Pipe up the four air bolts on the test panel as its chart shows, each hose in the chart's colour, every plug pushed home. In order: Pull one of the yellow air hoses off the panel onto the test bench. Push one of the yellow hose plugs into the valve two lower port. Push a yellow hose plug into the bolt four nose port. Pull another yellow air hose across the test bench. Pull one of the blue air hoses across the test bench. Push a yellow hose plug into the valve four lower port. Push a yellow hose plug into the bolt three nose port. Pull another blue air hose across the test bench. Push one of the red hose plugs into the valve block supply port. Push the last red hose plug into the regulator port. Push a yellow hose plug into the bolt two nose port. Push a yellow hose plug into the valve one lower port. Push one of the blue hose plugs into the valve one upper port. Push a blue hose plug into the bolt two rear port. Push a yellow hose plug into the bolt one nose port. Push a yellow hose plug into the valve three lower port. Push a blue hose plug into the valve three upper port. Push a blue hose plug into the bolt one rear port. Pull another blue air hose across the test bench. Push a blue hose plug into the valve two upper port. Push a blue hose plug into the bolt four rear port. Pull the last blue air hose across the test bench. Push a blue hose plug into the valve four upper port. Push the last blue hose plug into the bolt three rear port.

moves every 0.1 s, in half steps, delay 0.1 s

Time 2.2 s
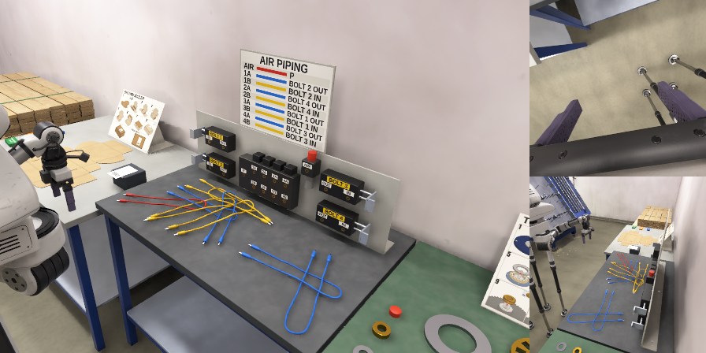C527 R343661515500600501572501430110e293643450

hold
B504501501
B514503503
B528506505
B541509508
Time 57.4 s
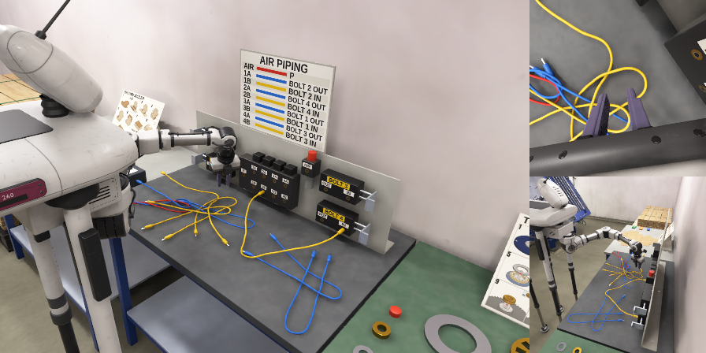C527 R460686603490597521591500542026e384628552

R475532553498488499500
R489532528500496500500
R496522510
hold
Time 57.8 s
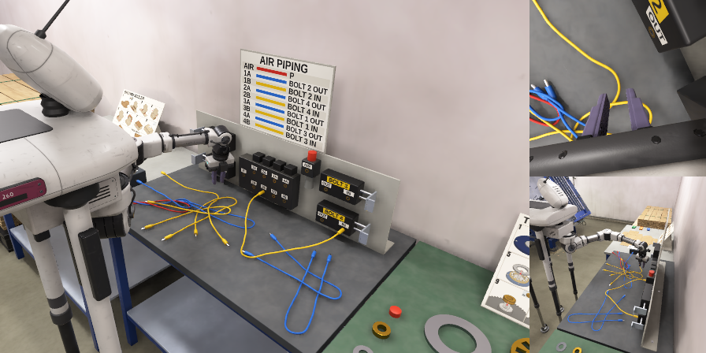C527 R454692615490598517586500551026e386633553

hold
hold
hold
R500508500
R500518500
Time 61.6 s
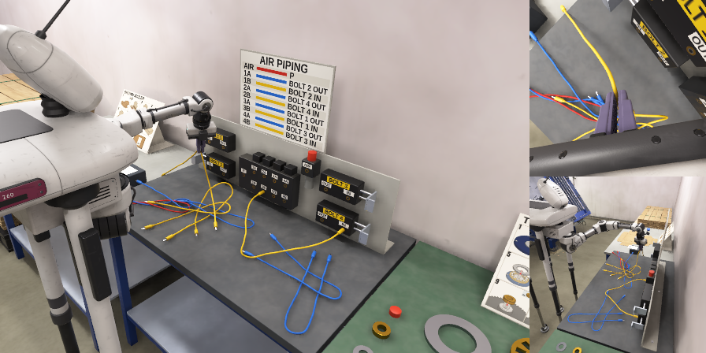C527 R435655618490596525593500536005e372613546

R467402468503516503500e467458468
R469404465503516503500e469458468
R476414458504520501500e466460465
R485426444504522501500e463468463
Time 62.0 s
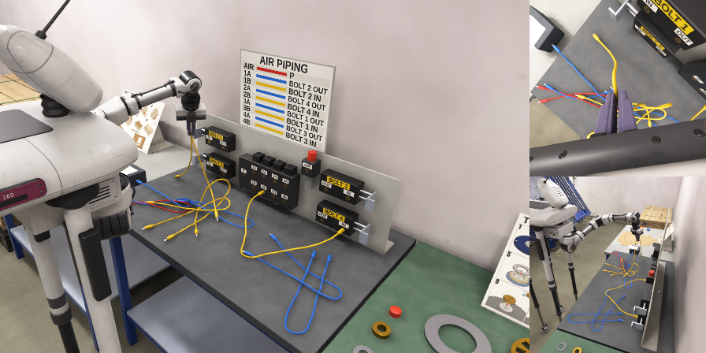C527 R428634611493595529597500524005e365604539

R494438431504524501500e461474463
R502448422504526501500e461494474
R505454422506526500500e465512485
R504458429506524500500
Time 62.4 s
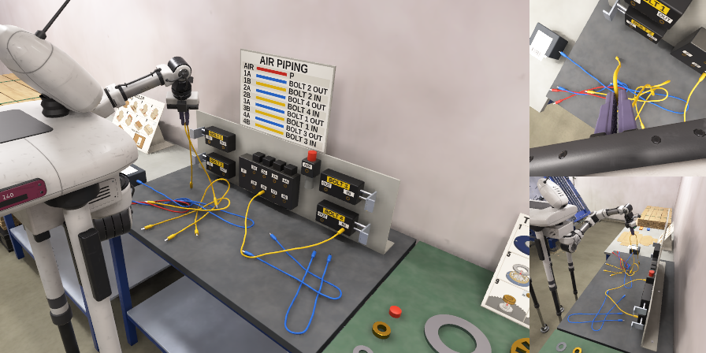C527 R427620596498594534600500505005e356599532

R502468446503518500500
R503478463502512501500
R502492483500506500500
R501498496
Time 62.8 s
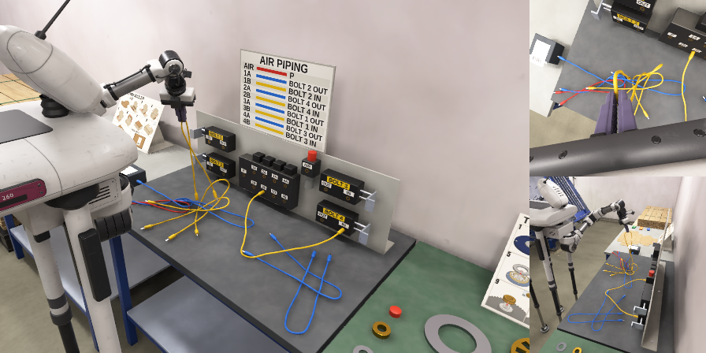C527 R427612584503593538600500491005e352599529

hold
hold
hold
hold
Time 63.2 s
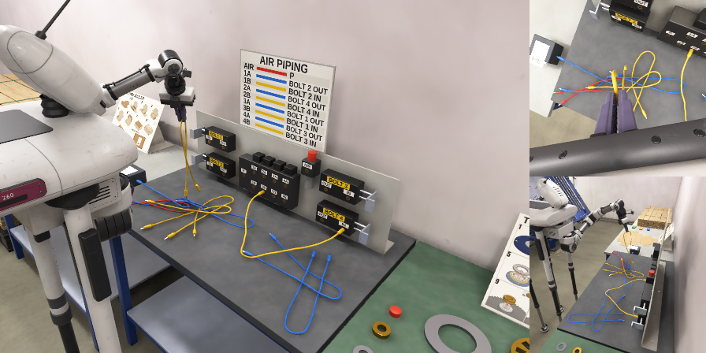C527 R427612583504593537600500490005e351599529

hold
hold
hold
hold
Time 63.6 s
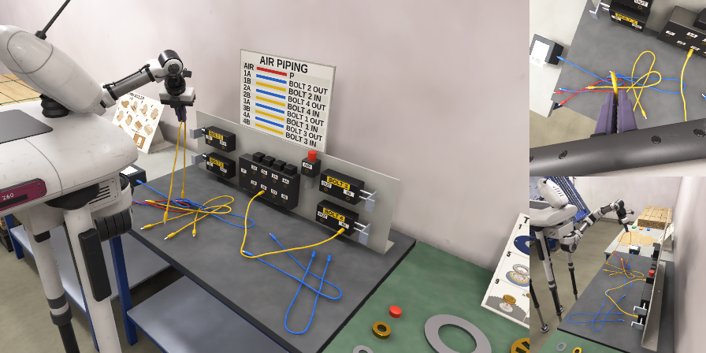C527 R427612583504593537600500491005e351599529

hold
R505500488500504500500
R509500471500510500500
R515500449500516500500
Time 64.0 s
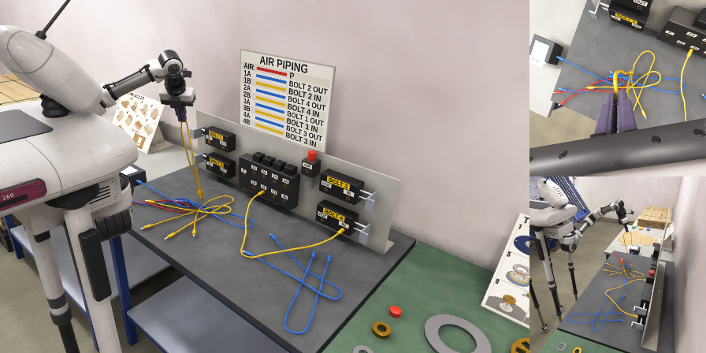C527 R428612582504593537599500489005e351600529

R522502432500520500500
R526504422500524500500e488502492
R528502416497526500500e490500494
R528502413497526500500e496502499
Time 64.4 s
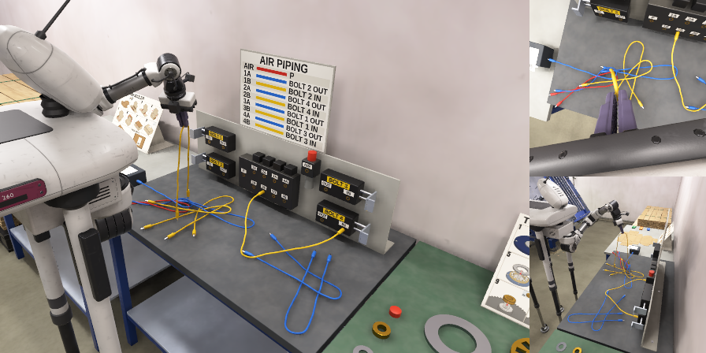C527 R432613569509592537597500475005e349601527

R528504413498526499500e499504502
R532506414498526499500
R537506415497526500500
R543512418499524502500
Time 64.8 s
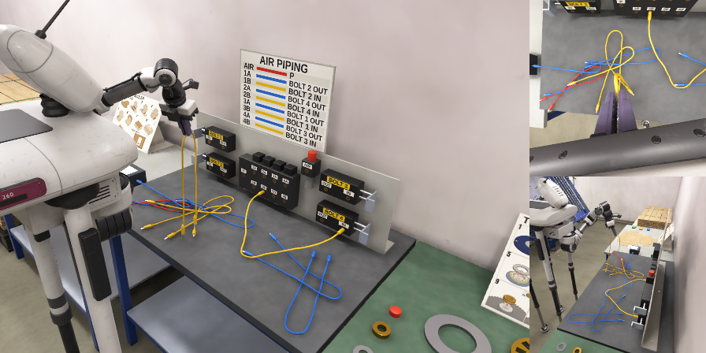C527 R438614550516593534590500457005e348601528

R548518420499524502500e528490514
R554522420497524500500e535486515
R555522418497524500500e542484518
R556522421496524502500e548482518
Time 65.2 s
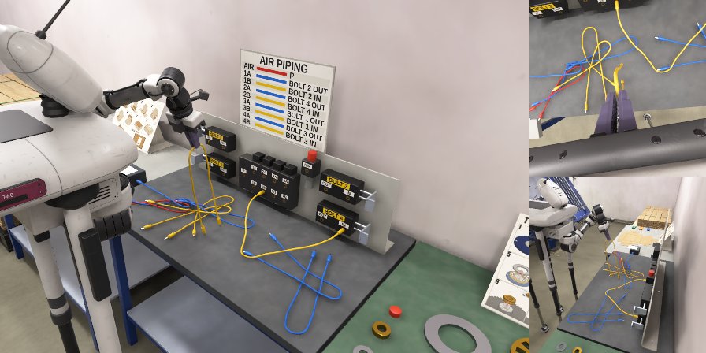C527 R448617532521593530581501441005e354599531

R556524421496522502500
R556528424497522500500e570494529
R556532427499518502500e582502537
R556540432497514503500e595508538
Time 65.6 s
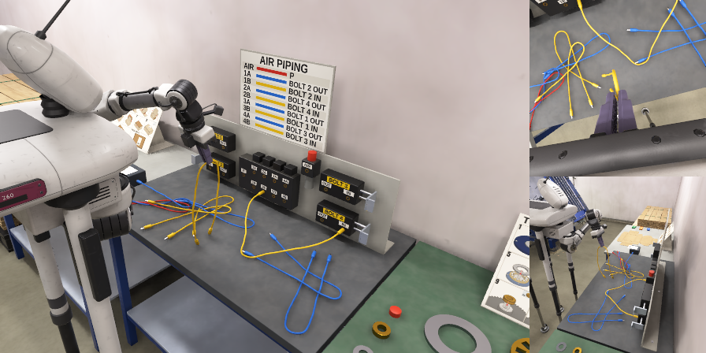C527 R460623515524594525570500429005e367596535

R558546437495510503500e602514536
R558550439495508503500e611522534
R560552441497506503500e608516522
R558554442497504503500e612524515
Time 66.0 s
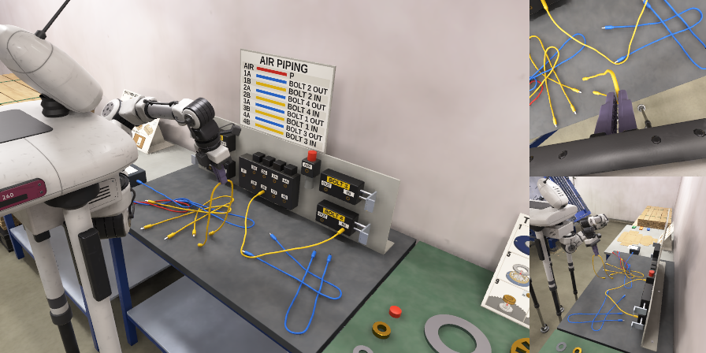C527 R473632501524595520564500423005e389598543

R558554442497504503500e604520506
R559558445497504503500e603524500
R552560450497504503500e598536500
R532540469
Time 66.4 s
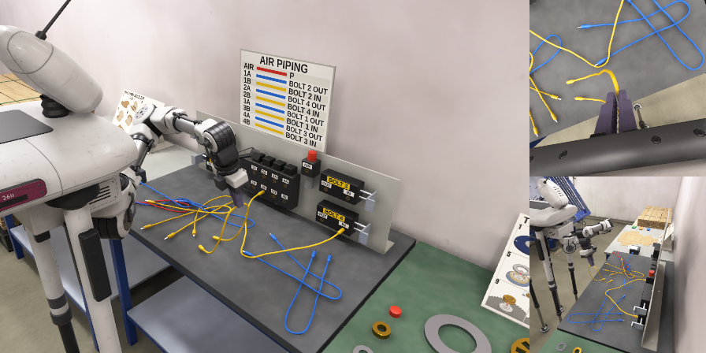C527 R486645489521596518562501421005e413602544

R511514491
R500498500498500499500
hold
R500500500
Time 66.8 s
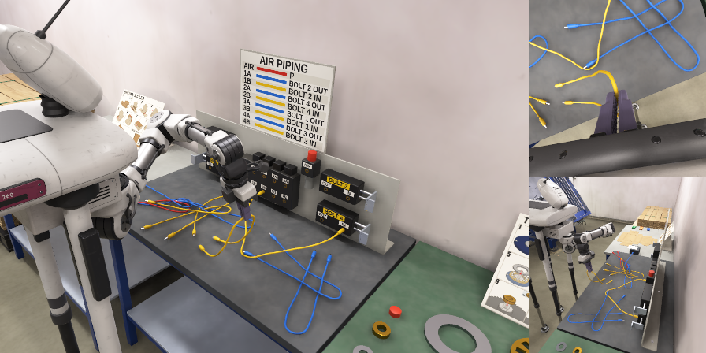C527 R490650485521596516561500421005e420606544

R504508495
R524536479499500502500
R544566462497500503500
R554582454498500506500
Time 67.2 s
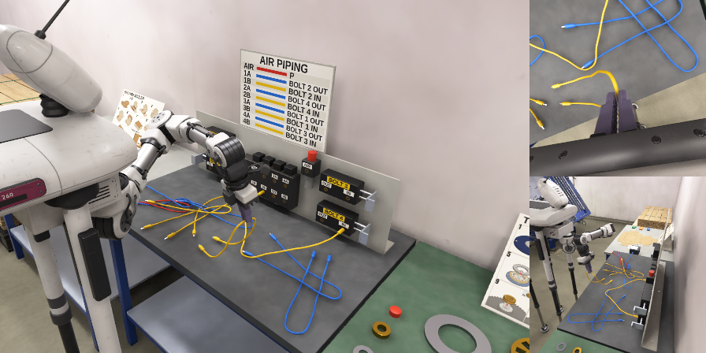C527 R492653483521597516561500421005e424607544

R552582453496500505500
R547582456496500502500e569530475
R541584462497500500500e561530476
R538586469499500502500
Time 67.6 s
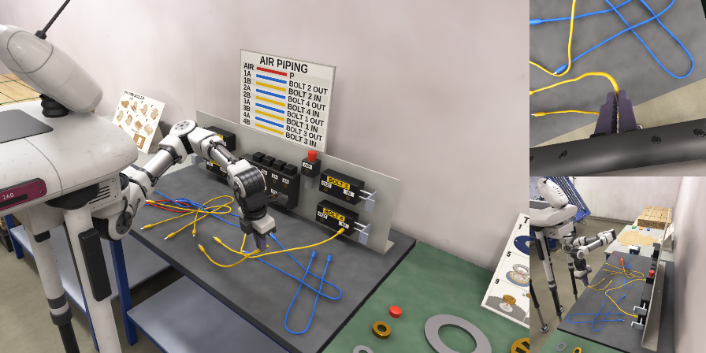C527 R503671473517598513561500421005e440612539

R535588472
R532590472
R528588474e544542477
R528586474e540542479
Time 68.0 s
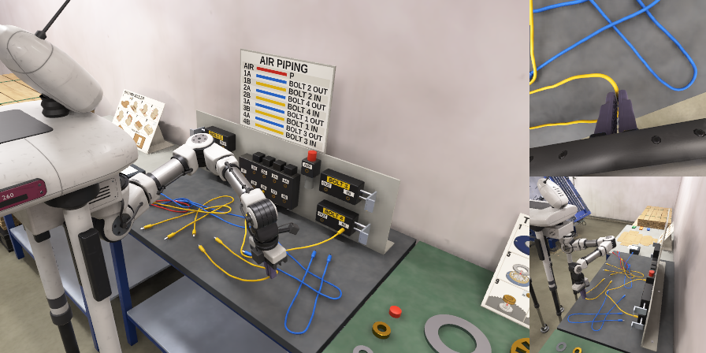C527 R511690466516598513561501421005e452622534

R527578478e537540476
R520558483
R512534489498500499518
R504514495
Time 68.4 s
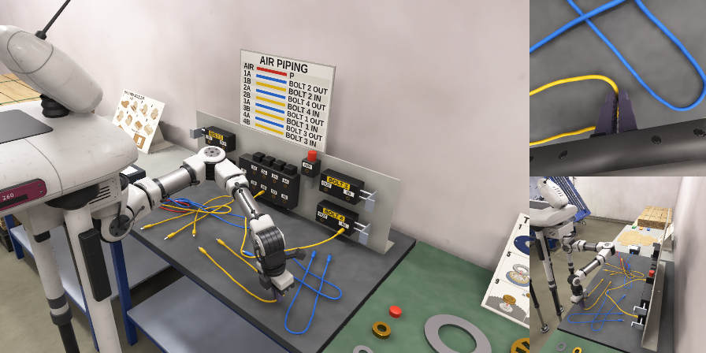C527 R516707462516598513561501421005e460630529

hold
hold
hold
hold
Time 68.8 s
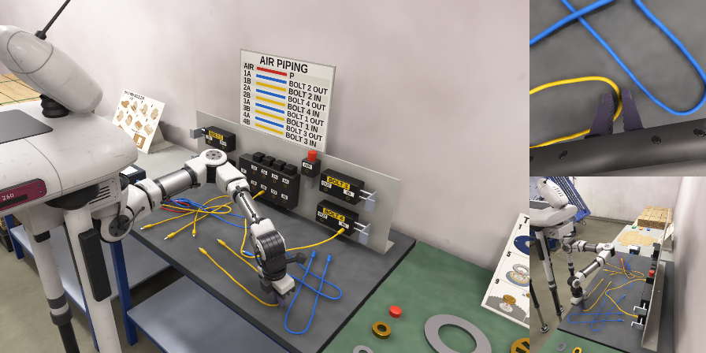C527 R517708461516598513561500421021e461631529

R500498500
R498490499
R497478497
R494462495
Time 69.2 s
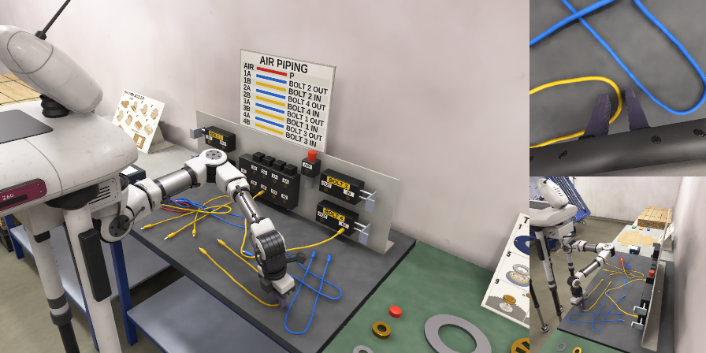C527 R517707461516598512561500421023e461631529

R492450493
R492444493e495464496
R491446495
R494458495
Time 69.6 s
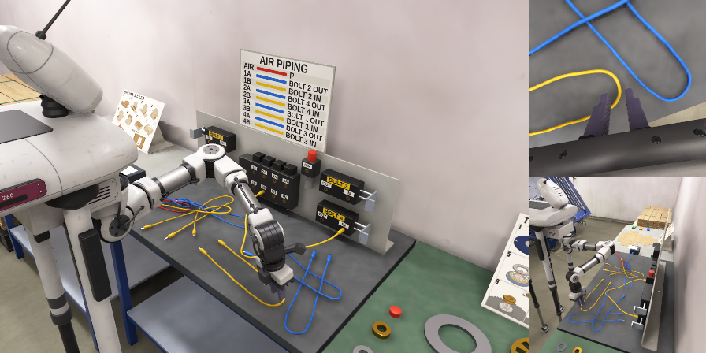C527 R515698460516598512561500421023e459626529

R495476496
R498490499
hold
hold
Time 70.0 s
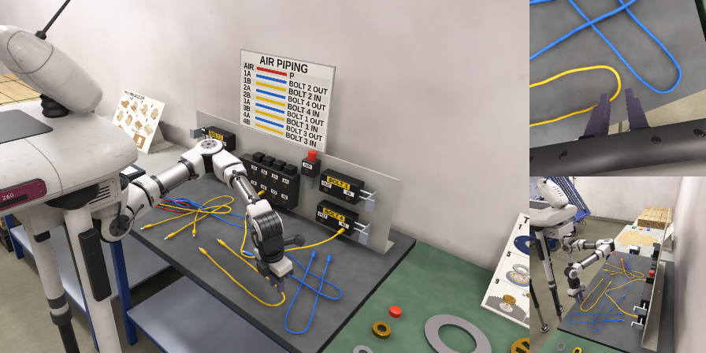C527 R514691459516598512561500421023e459622529

R499498502500502500500
R494494516500506500500
R487488536500510500500
R478480568500518500500
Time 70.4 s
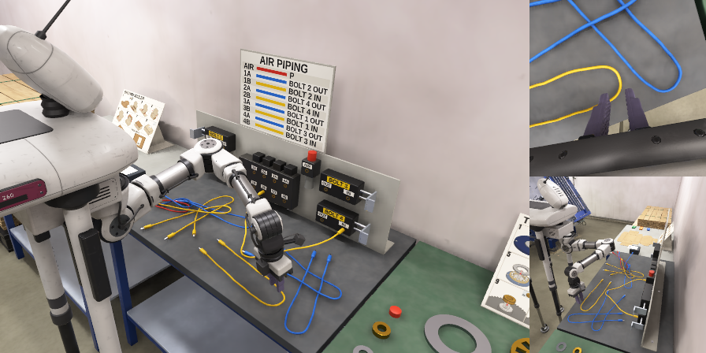C527 R513691460517598512559500420023e457622530

R468474594500524500500e405488563
R462474610500528500500e384490566
R461476615500532500500e376500559
R460478616500532500500e374510550
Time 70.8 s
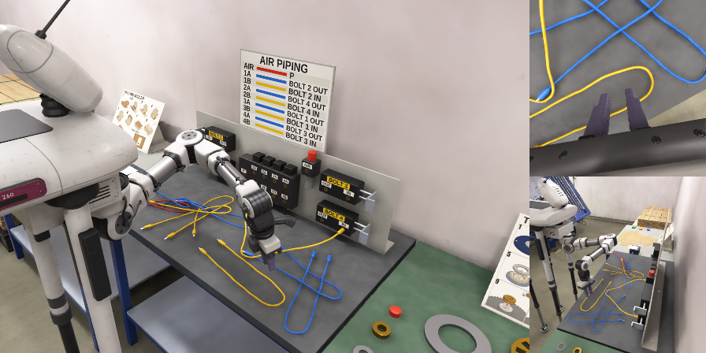C527 R507686479519598509545500411023e438621543

R458476618500532500503e374512538
R458474618502532501500e380516528
R460472616502532501500e389516517
R460472616500532500500e397516508
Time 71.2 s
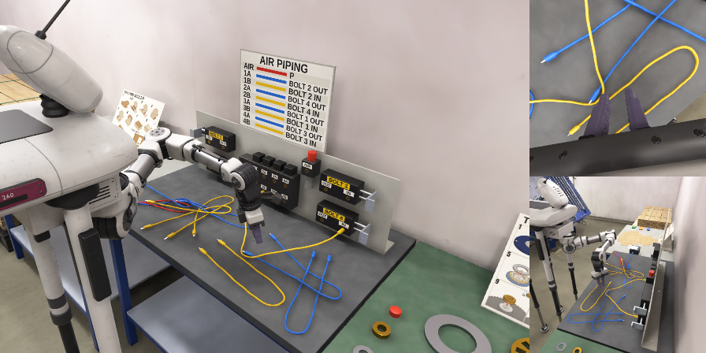C527 R497679507521598504519500402024e405624552

R460474616500534500500e408516502
R458474618500534500500e419520498
R460472616500532500500e433514495
R460474616502532501500
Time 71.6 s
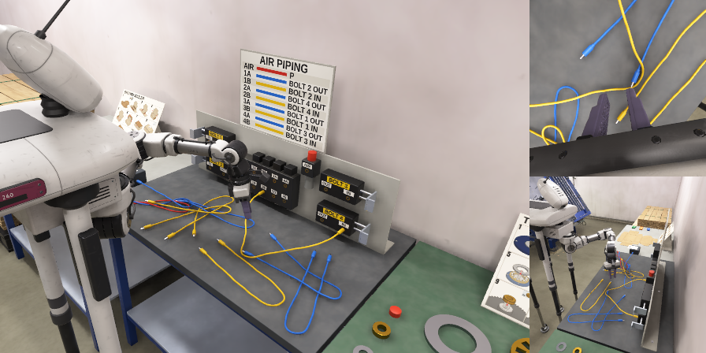C527 R488673533521598499495500400026e386628552

R462478610502530501500
R472496590500524500500
R484516563500518500500e487516499
R494526534502510501500
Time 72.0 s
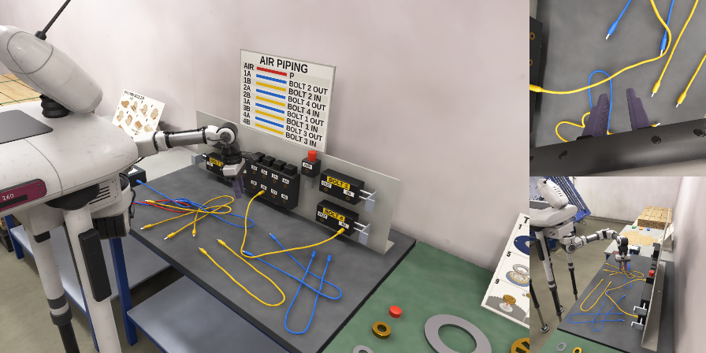C527 R481670553520598495476500403026e381632552

R501526511503504500500
R503516500
hold
hold
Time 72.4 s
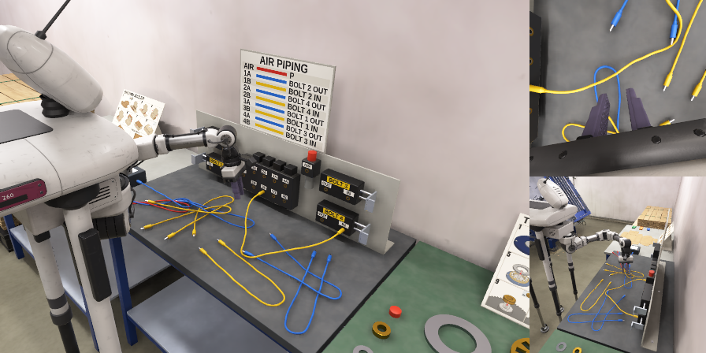C527 R481675557520598494472500404026e380634552

hold
hold
R499510502500502500500
R497522503500504500500
R496540505500506500500
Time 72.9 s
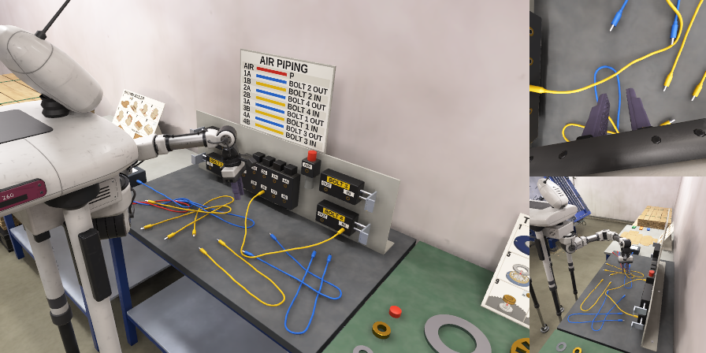C527 R481676557520598494471501404026e380635552

R492554506499508502500
R489562506499508502500e490528499
R489564506500508500500e487528497
R489566506500510500500e487530497
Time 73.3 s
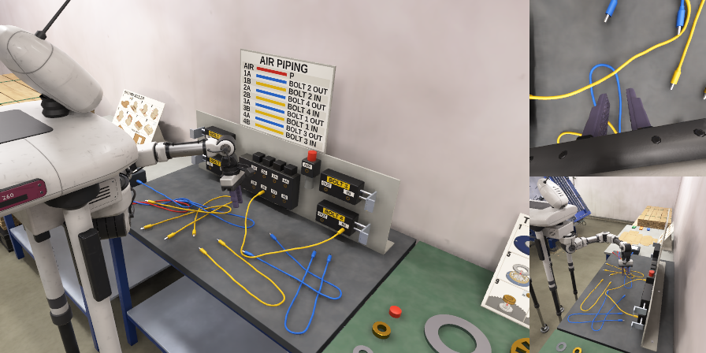C527 R479688559519598493465500406026e378642552

R491566508500510500500
R492562506500508500500
R495556503500506500500
R497544500500504500500
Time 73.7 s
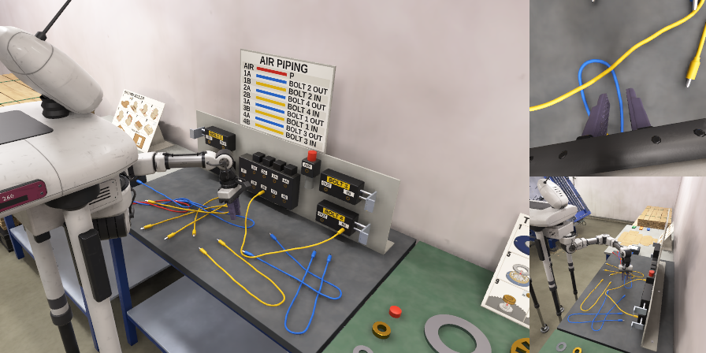C527 R477701560519598492460500408026e377648551

R501534498
R503522500
R503514500
hold
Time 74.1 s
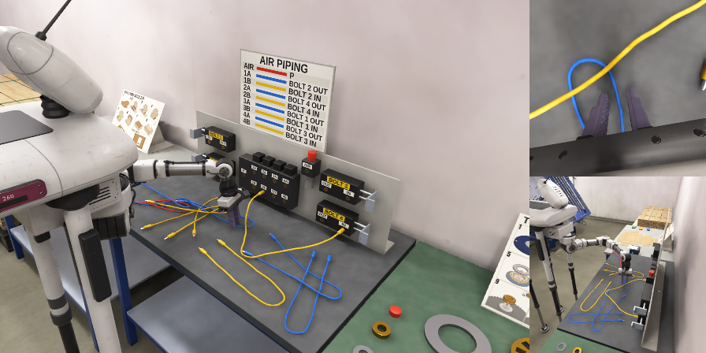C527 R477709560518598491458500409026e377652551

hold
R501502498500500500474
hold
hold
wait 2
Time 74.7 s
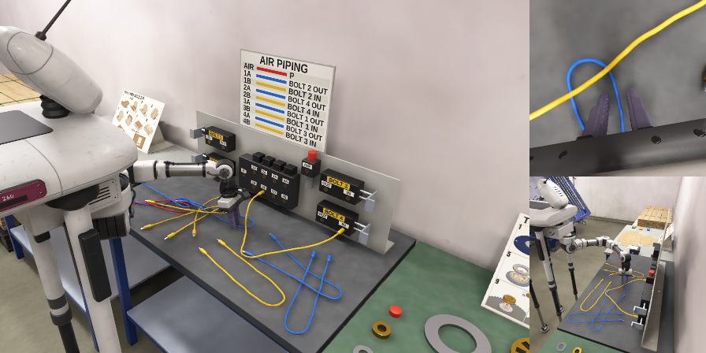C527 R477709560518598492458500409022e377652551

hold
hold
hold
hold
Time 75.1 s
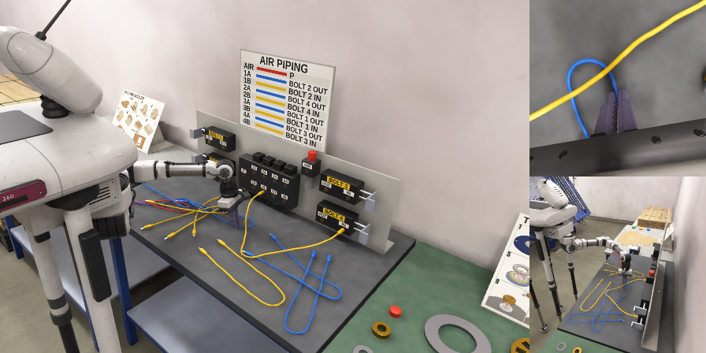C527 R477709560518598491458500409005e377652551

hold
R492498493
R485492487e484488497
R473482479
R461474471
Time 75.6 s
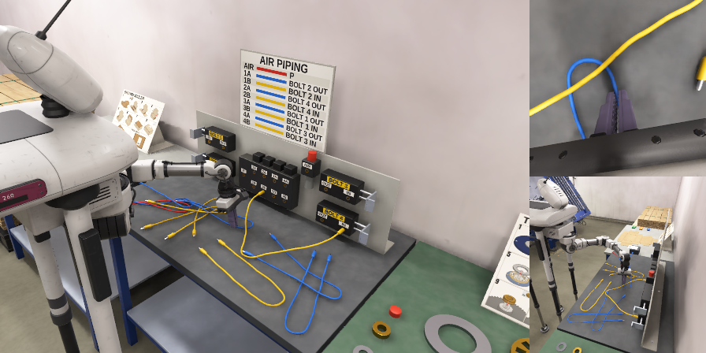C527 R475708558519598491458500409005e375652550

R452470466
R451466465
R457454470
R465440480498500499500e464470487
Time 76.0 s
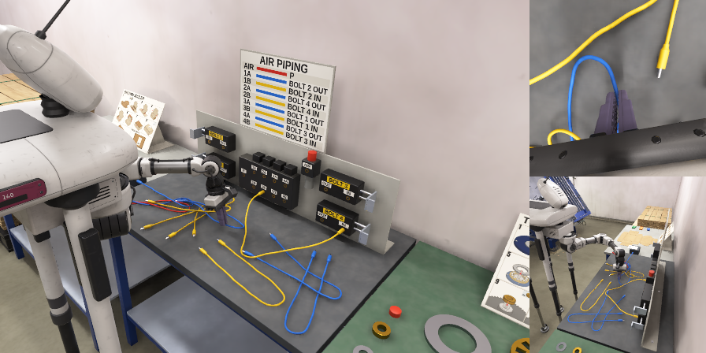C527 R465701551519598492458500409005e365649547

R476426487497500497500e474466490
R486414495497500497500e486462495
R493408499498502496500
R497406500497500495500
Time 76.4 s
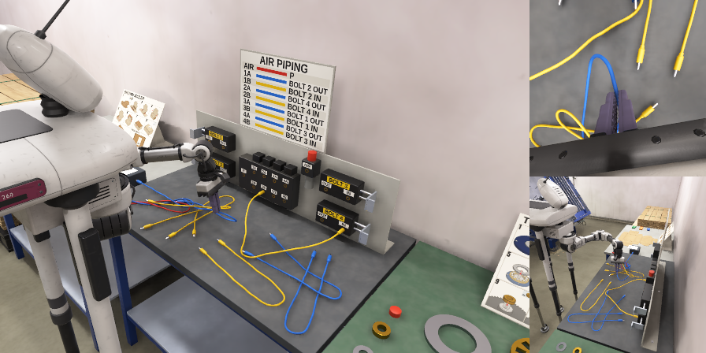C527 R461684549521597491458500409005e359642545

R502400501495500493500e503460500
R504400501495500493500e503456500
R506398500497500492500e506458500
R508398499495500490500e508460499
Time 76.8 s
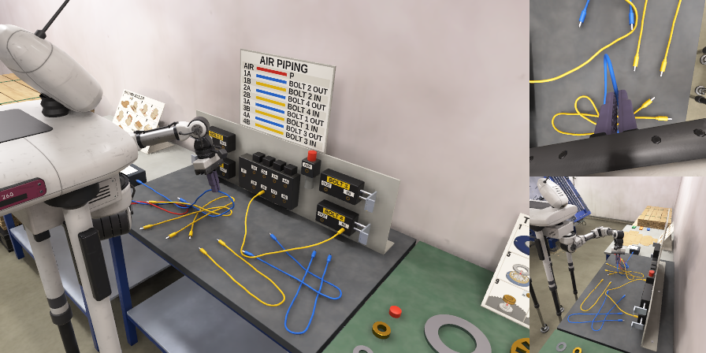C527 R461662549526596488458500409005e359633545

R508398499495500490500e511460499
R510398498497500492500e516460500
R510398495497500492500e518460500
R514400493495500490500e521458500
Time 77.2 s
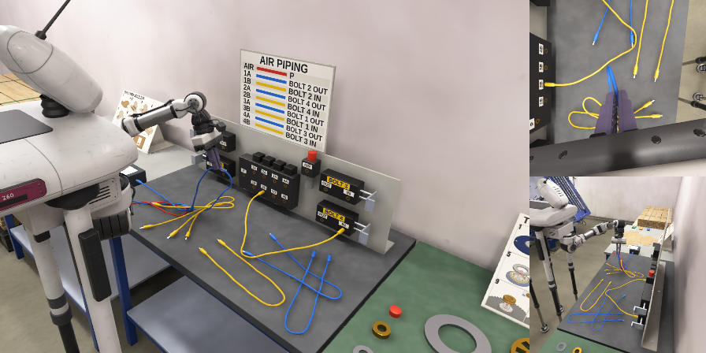C527 R463640548532594485458500409005e362625545

R518400489494500489500e524460500
R520400486494500489500e527460500
R520402486495500488500e528458498
R522402484495500488500e525458495
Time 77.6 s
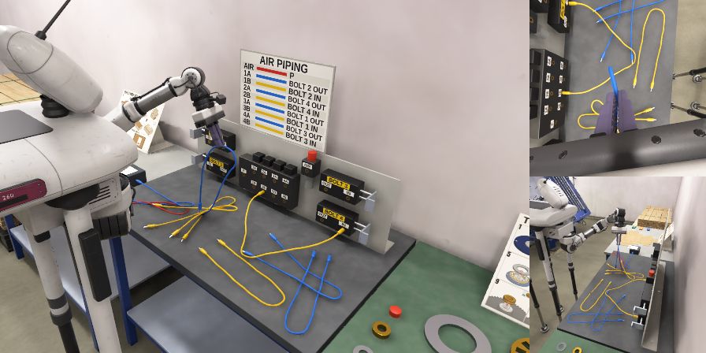C527 R467615545540590481458500409005e369613544

R522404484495500488500e528460495
R520412486495500490500e529462494
R514434491497500492500
R508458494
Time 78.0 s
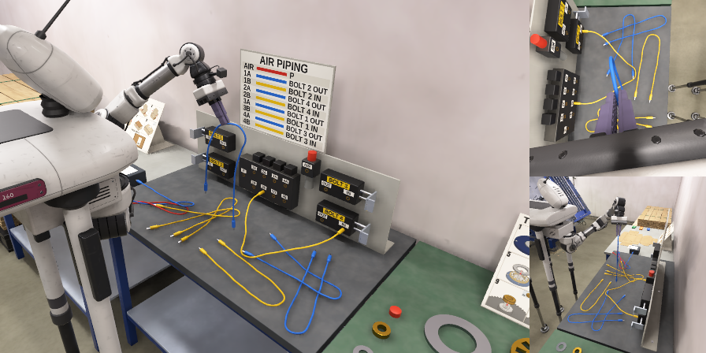C527 R470598542546586478458500409005e374606543

R505480497
hold
hold
hold
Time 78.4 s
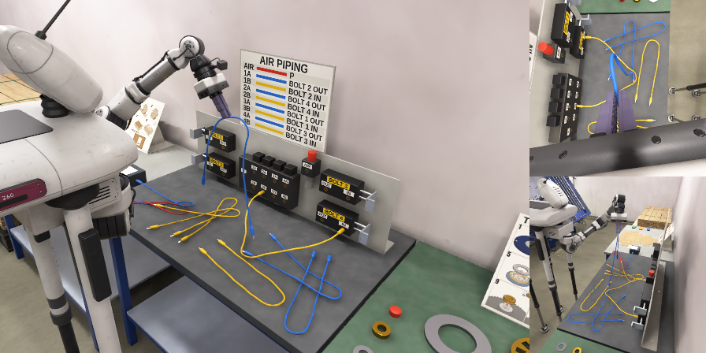C527 R471594542548585478458500409005e376604543

hold
hold
hold
hold
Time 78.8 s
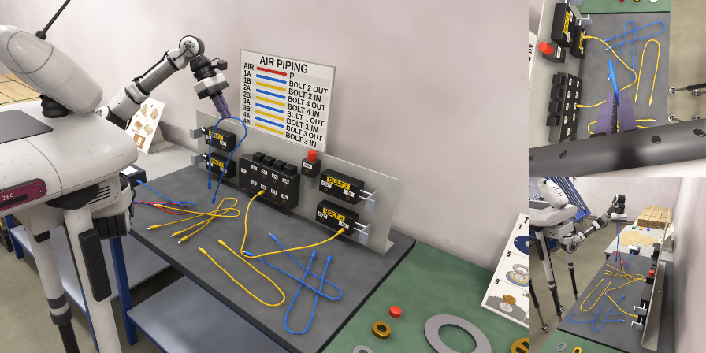C527 R471594542548585478458500409005e376604543

R498506490500502500500
R494514479500504500500
R492526461500510503500
R489536445502514507500e487512502
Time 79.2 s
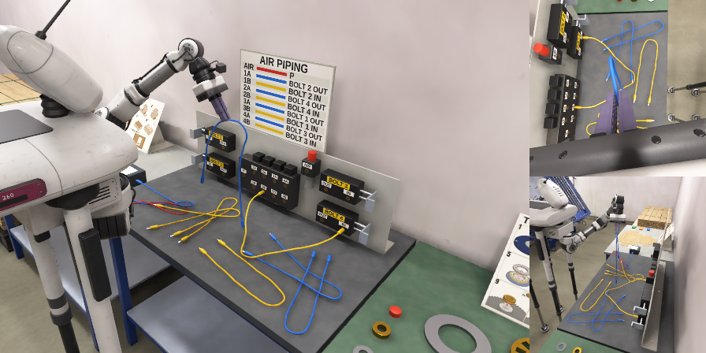C527 R471597539547585477456500410005e375605543

R487542438503516505500e486512501
R489544437503516505500e487516502
R493550441502514507500e493518505
R499554446503512508500e502516507
